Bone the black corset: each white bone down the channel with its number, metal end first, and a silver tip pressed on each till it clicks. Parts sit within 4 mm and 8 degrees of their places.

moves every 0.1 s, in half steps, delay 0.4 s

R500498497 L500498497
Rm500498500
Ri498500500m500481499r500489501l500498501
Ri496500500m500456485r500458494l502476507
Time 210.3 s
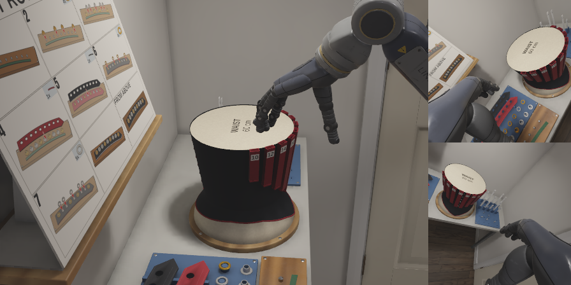C528 R625572494500600500418500557096t515488623i521606624m504606625r487607622l472604602e709558508 L534591433500600500582500443096t515512623i521394624m504394625r487393622l472396602e607594415

Ri495500500m502445462r502437467l506446496 L502500496
Rm502459456r503450448l507439468
Ri498500500m502483469l505462455
Rl501489465
Rm500499494l500500486
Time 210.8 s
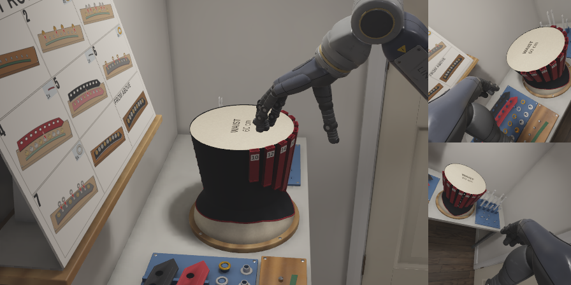C528 R625572494500600500418500557086t515488623i518605624m504572617r487576620l473589608e709558508 L534590433500600500582500443096t515512623i521394624m504394625r487393622l472396602e607594415

Rm500500496r500500495l501500495
Rl501501496 B502497504
Rr500501497l500501497 B509491513
B518482526
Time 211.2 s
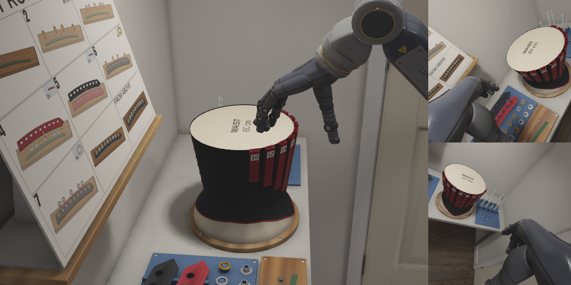C528 R625572494500600500418500557072t515488623i515605624m506544578r490540571l478538564e709558508 L535591433500600500582500443096t515512623i521394624m504394625r487393622l472396602e607594415

B526473538
B533465548
B540460556
L500500503 B544457561
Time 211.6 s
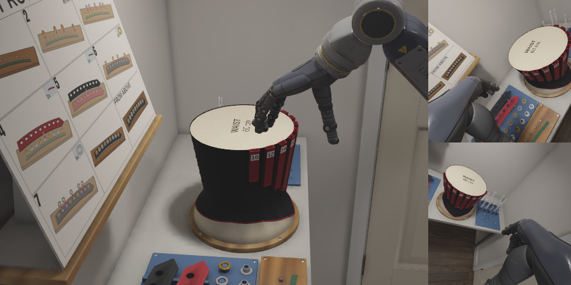C528 R623572495500600500417500556072t515488623i515605624m506544575r490540567l479539560e707558511 L534590432500600500583500444096t515512623i521394624m504394625r487393622l472396602e606594416

B545456564
B545456564
B543458561
B538462555
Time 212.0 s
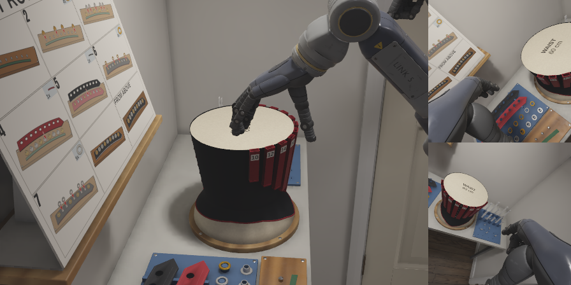C528 R601572510500600500409500542072t515488623i515605624m506544575r490540566l479539560e685558534 L523590434500600500591500459096t515512623i521394624m504394625r487393622l472396602e598594427

R505498493 B532468547
B525474537
B517482525
B508492512
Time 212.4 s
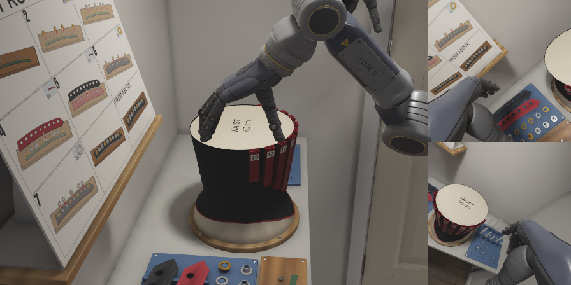C528 R571572522500600500403500524072t515488623i515605624m506544575r490540566l479539560e650558562 L509591432500600500597500476096t515512623i521394624m504394625r487393622l472396602e585594440

hold
hold
hold
hold
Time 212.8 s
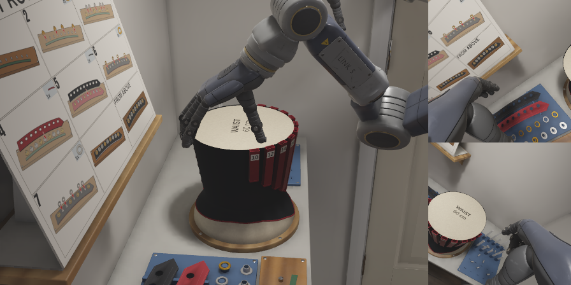C528 R556572525500600500401501514072t515488623i515606624m506544575r490540566l479539560e626557575 L503591430500600500599500486096t515512623i521394624m504394625r487393622l472396602e576594446

hold
hold
hold
hold
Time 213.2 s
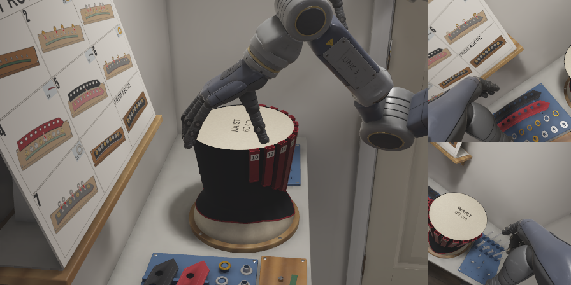C528 R557572524500600500401500514072t515488623i515606624m506544575r490540566l479539560e626558575 L504590428500600500599500486096t515512623i521394624m504394625r487393622l472396602e576594446

hold
R503506497e500508500 L503506497e500506500
R502520499e500522500 L500522500e500520500
R500536500e499538498 L500536500e500536500
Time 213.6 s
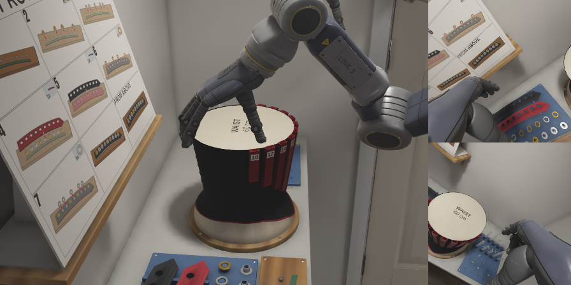C528 R556572525500600500401500514072t515488623i515606624m506544575r490540566l479539560e626558575 L503591430500600500599500486096t515512623i521394624m504394625r487393622l472396602e576594446

R500546497e499546498 L502544499e502544499
R502546496e500546500 L503546497e502546499
R502536496e497540500 L502540496e497540500
R503522497e496528501 L502524496e494528502
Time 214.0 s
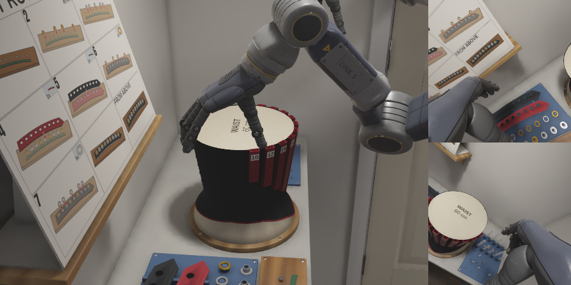C528 R556575525500600500401500514072t515488623i515606624m506544575r490540566l479539560e626560575 L503594429500600500599500486096t515512623i521394624m504394625r487393622l472396602e576596446

hold
hold
L503500497
hold
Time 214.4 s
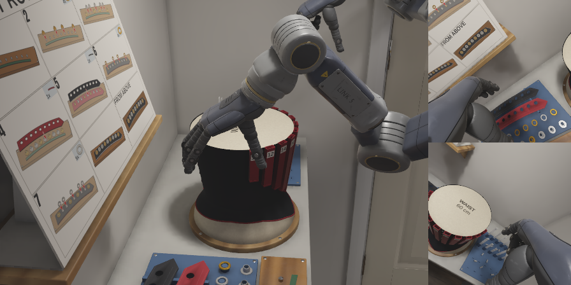C528 R556585525500600500401500514072t515488623i515606624m506544575r490540566l479539560e626570575 L503603429500600500599500486096t515512623i521394624m504394625r487393622l472396602e577606446

hold
R494498508t500506502i500494502 L506496485
R481498524498502501500t500512501i500489501 L510492468
R458518550495504504500i500488501 L517488445
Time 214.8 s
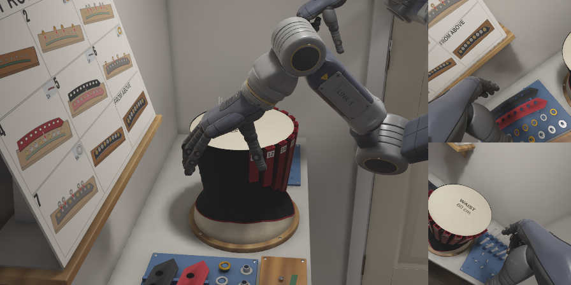C528 R556585525500600500401500514072t515488623i515606624m506544575r490540566l479539560e625571575 L503604429500600500599500486096t515512623i521394624m504394625r487393622l472396602e576607446

R438544572495506504500t500511500i500489500 L523484421
R429558584495506504500t500511500i500488500e509554492 L530478398e460470486
R428560588495506504500t500512500i500488500e505546491 L535476383e454436501
R428562588497506505500t500512500i500489500e495544491 L539472372e446404503
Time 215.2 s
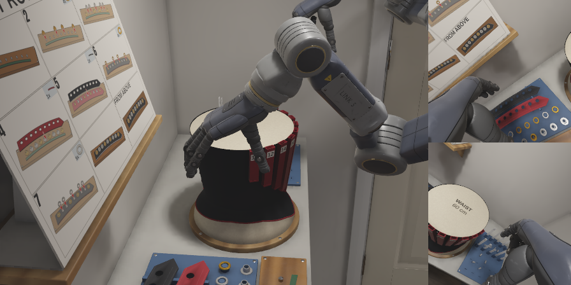C528 R553585529499600499401500515059t515496625i515596626m506544575r490540566l479539560e626572575 L505603425500600500599500486096t515512623i521394624m504394625r487393622l472396602e575607445

R428562588497506505500t500511500i500488500e485540489 L543472366e437382492
R426562587497506505500t500510500i500488500e475534489 L541474368e437374474
R426562587497506505500t500509500i500488500e468528490 L538474376e443376456
R425564585495506507500t500509500i500489500e463522489 L532476391e455384449
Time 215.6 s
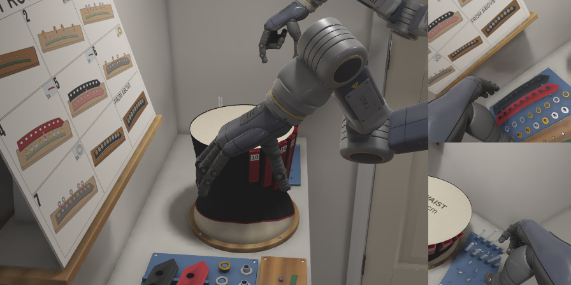C528 R537598547498600494402499519038t515510625i516582625m506544575r490540566l479539560e628583574 L511598403500600500599500486096t515512623i521394624m504394625r487393622l472396602e567600443

R427564584495506507500t500510500i500494500 L529480409e471396449
R428564583497508505500t500504499i500494498r500500499 L522486435e485422463
R433562576498508507500t501520494i503478492m500500497r500500498l500501498 L514492460e495450478
R450554546t500502499i500497499m500500499r500499500l501500500 L506496479e499476493
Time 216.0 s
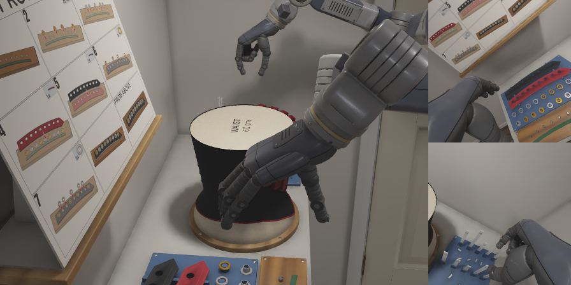C528 R520612567494599491403497523018t515522625i516567626m506544575r490540566l479539560e623590572 L519592376500600501599500487096t515512623i521394624m504394625r487393622l472396602e554573438

R473544514500502503500t501516495i502487495m500500498r500500499l501500499
R489522499t499494503i498511504m500500502r500500501l500500501
R499504496t500504499i500498499m500499500r500500499l500500499
Rt499493502i498510503m500500501r500500501l500500501
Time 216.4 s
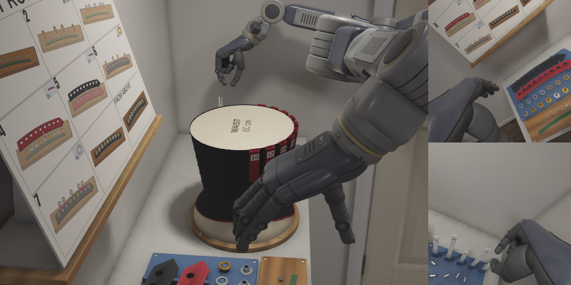C528 R505626583491599487404495528000t516537622i517551622m506544573r490540565l478539558e612593569 L523590364500600500599500486096t515512623i521394624m504394625r487393622l472396602e549556429

Rt500495501
hold
hold
hold
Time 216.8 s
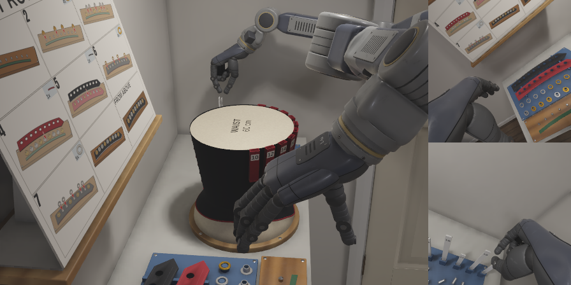C528 R503631584490599487404494528000t515538623i517553623m506543574r490540565l479539559e608595567 L523590363500600500599500486096t515512623i521394624m504394625r487393622l472396602e549554429

R502496496
hold
R503496497
hold
hold
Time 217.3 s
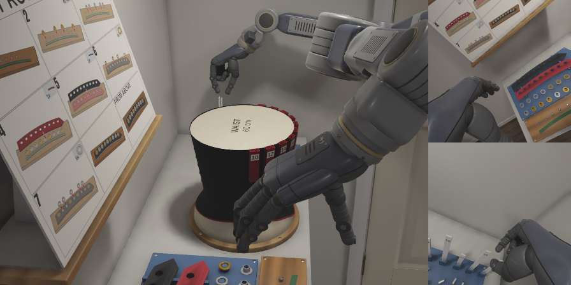C528 R503631584490599487404494528006t515532624i515561625m506544574r490540566l479539559e608595567 L523590363500600500599500486096t515512623i521394624m504394625r487393622l472396602e549555429

R494508489
R487520485
R487528485 L502500496
R493524488501500502500t500503500i500497500
R498514494t500504500i501496500
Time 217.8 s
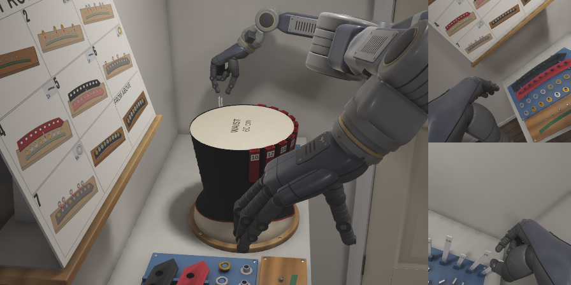C528 R503630584490599487404494528006t515532624i515561625m506544574r490540566l479539559e609595567 L523590363500600500599500486096t515512623i521394624m504394625r487393622l472396602e549555429

R502504496t500504500i501495500
Rt500504500i501495500
Rt500503500i500496500
Rt500503500i500495500
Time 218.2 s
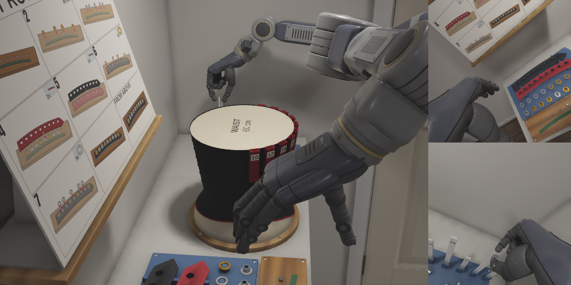C528 R500636581489599488404493528004t515533624i516560625m506544574r490540566l479539559e607597565 L523590363500600500599500486096t515512623i521394624m504394625r487393622l472396602e549555429

Rt500504500i500496500
hold
Rt500502499i501495498
Rt501506498i502491497m500500498r500500498l500500498
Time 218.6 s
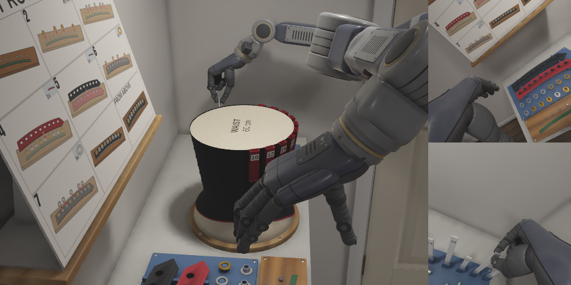C528 R500637581489599488404493528000t515537624i516555626m506544574r490540566l479539559e607598565 L523590363500600500599500486096t515512623i521394624m504394625r487393622l472396602e549555429

Rt501511496i502488495m500500497r500500497
Rm500500497l501500497
R502494499t501512496m500500497r500500497
R502478499m500500497r500500497l501501497
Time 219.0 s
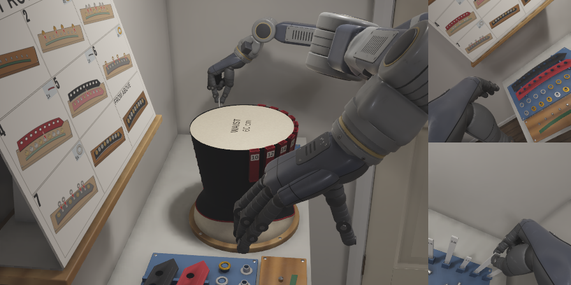C528 R500637581489599488404493528000t515538624i517552626m506544574r490540566l479539559e607598565 L523590363500600500599500486096t515512623i521394624m504394625r487393622l472396602e549555429

R503458497i502489496m500500497r500500497
R505430493
R510408490m500500497r500500497l500500498e503458516
R530402470500498503500e522464521
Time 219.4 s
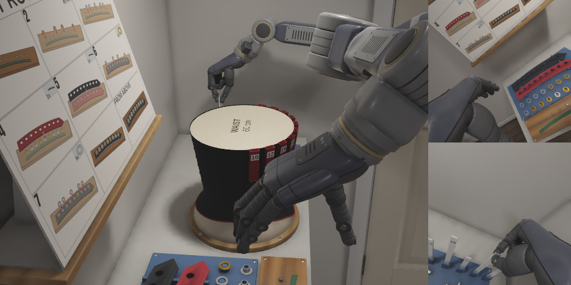C528 R500636581489599488404493528000t515539624i517551625m506544570r490540563l479539557e607598565 L523590363500600500599500486096t515512623i521394624m504394625r487393622l472396602e549555429

R555410450500496503500m500500497r500501497l500500498e542480520
R569420436500496503500e552490516
R573426432500496503500m500501498l500501499e550490513
R572430427500496503500t502511496m500501498r499501499l500501499e546490512
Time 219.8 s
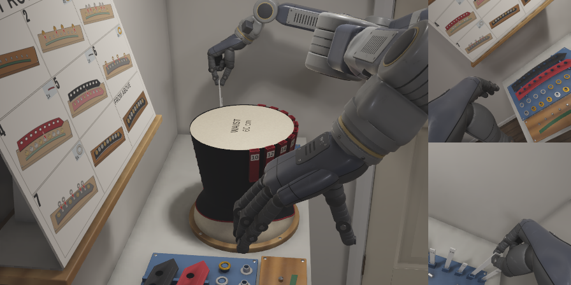C528 R501620580489599488404492528000t515539624i517552625m506544566r491540559l479540553e607592567 L523590363500600500599500486096t515512623i521394624m504394625r487393622l472396602e549555429

R571432426500496503500e539486509
R569434420498496504500e532482507
R566434417498496504500r500501499l500501499
R561434414500494503500
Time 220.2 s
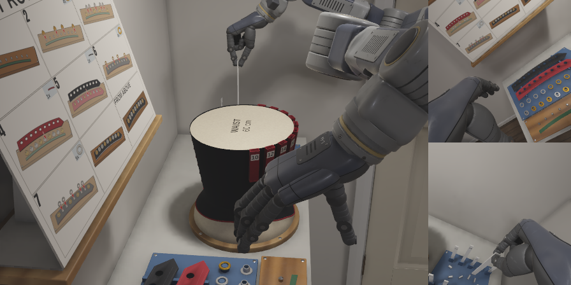C528 R516603566486598488404490525000t515539624i517552625m506545564r491541557l479541552e618588571 L523590363500600500599500486096t515512623i521394624m504394625r487393622l472396602e549555429

R556436410500494503500
R550438404e489452509
R546438402498496501500
R544438399500494503500
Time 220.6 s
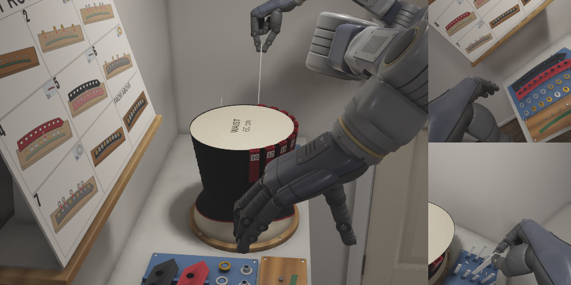C528 R530589550483598488404486523000t515539624i517552626m506545563r490542556l478542551e626585573 L523590363500600500599500486096t515512623i521394624m504394625r487393622l472396602e549555429

R541440396498494504500
R540444394498496504500e454424494
R537454394500496503500e449418488
R531482399500494503500e445440483
